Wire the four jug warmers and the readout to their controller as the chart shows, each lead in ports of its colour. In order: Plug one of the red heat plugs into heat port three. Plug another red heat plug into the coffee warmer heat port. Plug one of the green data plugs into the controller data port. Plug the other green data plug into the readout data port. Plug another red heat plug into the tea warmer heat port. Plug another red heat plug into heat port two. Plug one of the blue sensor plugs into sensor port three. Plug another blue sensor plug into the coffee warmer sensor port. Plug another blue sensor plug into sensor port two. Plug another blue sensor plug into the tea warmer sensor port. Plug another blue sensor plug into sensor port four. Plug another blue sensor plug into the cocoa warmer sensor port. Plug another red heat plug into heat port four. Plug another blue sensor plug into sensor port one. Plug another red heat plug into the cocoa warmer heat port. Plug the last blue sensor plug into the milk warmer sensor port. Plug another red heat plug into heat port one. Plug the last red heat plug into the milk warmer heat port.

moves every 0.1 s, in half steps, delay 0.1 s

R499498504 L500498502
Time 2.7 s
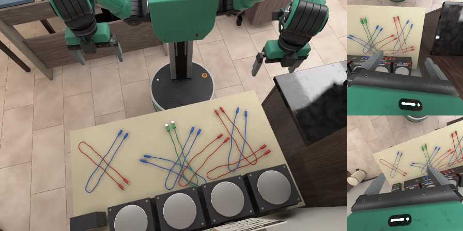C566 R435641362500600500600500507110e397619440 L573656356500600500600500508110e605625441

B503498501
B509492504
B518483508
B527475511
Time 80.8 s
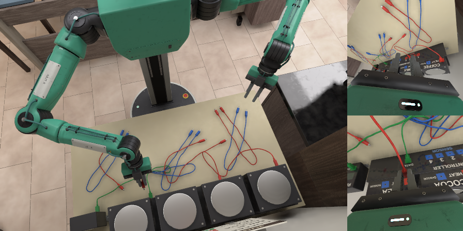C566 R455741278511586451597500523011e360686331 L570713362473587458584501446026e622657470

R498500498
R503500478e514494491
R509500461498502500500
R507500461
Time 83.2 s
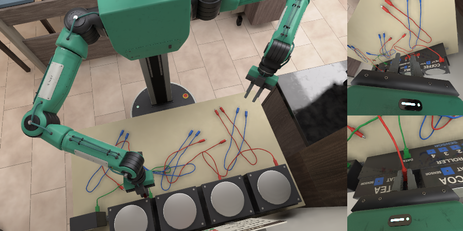C566 R458742267509592461598500522011e368684326 L570713362473587458584501446026e622657470

hold
R499498494
R500500490
R502500484
R503500480
R503500480
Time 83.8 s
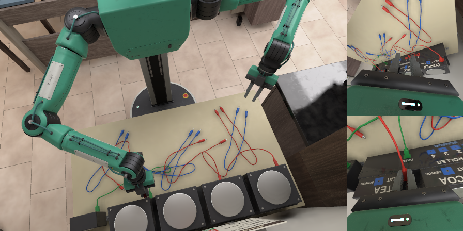C566 R458742267508592462598500522012e369684326 L570712363473587458584500446026e622657470

hold
hold
Re500494498
R497500493
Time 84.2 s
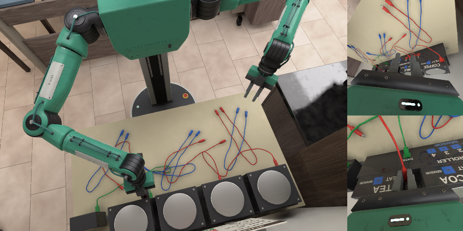C566 R458742266508592462598500522011e370684326 L570712362473587458584501446026e622657470

R498500500497500497510
R498500502498500500506
R497500505498500500500
R496494509
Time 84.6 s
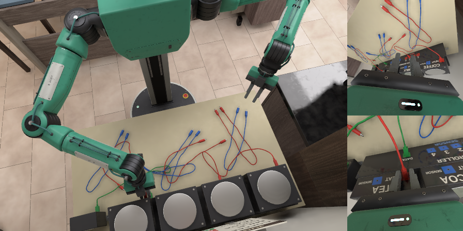C566 R458743266509592461598500522021e369683326 L570713362472587459584501446026e622657470

R495496513
hold
hold
R498498500
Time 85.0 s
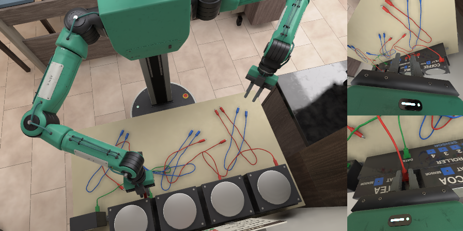C566 R458742267509591460598500522018e368684326 L570712362473587458584501446026e622657470

R498498502500500500483
hold
hold
hold
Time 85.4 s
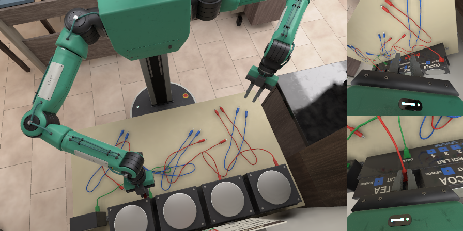C566 R458742267509591460598500522012e368684326 L570713362473587458584501446026e622657470

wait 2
R499498496
R500498490
R501500488
hold
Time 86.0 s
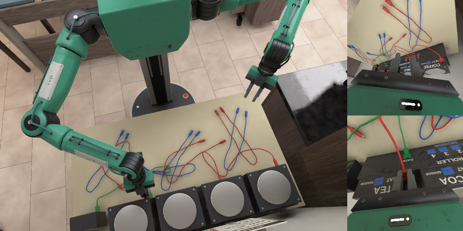C566 R458742267509592461598500522011e369684326 L570712362473587458584501446026e622657470

hold
hold
hold
R498500498
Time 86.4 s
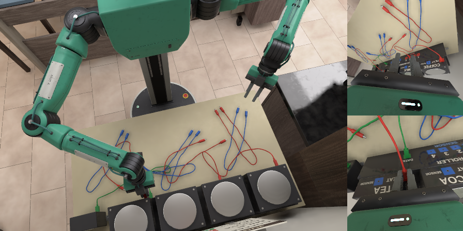C566 R458742267508592462598500522011e369684326 L570713362473587458584501446026e622657470

R497500505
hold
R497498505
hold
